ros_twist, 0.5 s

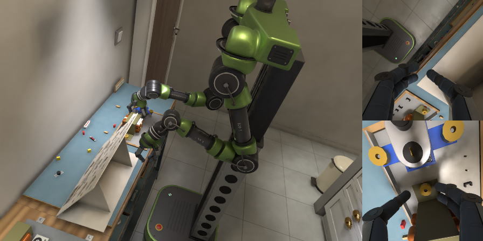R 465 -76 62, 1 0 -100, -98 21 -1, 47, tips 0 -31 146, 12 31 147, -12 34 147. L 291 263 140, 0 -1 -100, 82 57 0, 14, tips 0 16 145, 12 -15 146, -12 -15 147. Base. Camera 132 1035 1021, 6 -78 -62, -95 -24 21

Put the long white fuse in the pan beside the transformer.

right_twist: {linear: {x: -0.007, y: -0.004, z: 0.022}, angular: {x: 0.00, y: 0.00, z: 0.00}}
right_gripper: {position: 0.045}
right_thumb: {thumb_x: 0.000, thumb_y: -0.006, thumb_z: 0.002}
right_index: {index_x: 0.000, index_y: 0.003, index_z: 0.001}
right_middle: {middle_x: 0.000, middle_y: -0.005, middle_z: 0.000}
left_twist: {linear: {x: 0.000, y: 0.000, z: 0.000}, angular: {x: 0.00, y: 0.00, z: 0.00}}
left_gripper: {position: 0.014}
left_thumb: {thumb_x: 0.000, thumb_y: 0.000, thumb_z: 0.000}
left_index: {index_x: 0.000, index_y: 0.000, index_z: 0.000}
left_middle: {middle_x: 0.000, middle_y: 0.000, middle_z: 0.000}
cmd_vel: {linear: {x: 0.000, y: 0.000}, angular: {z: 0.000}}
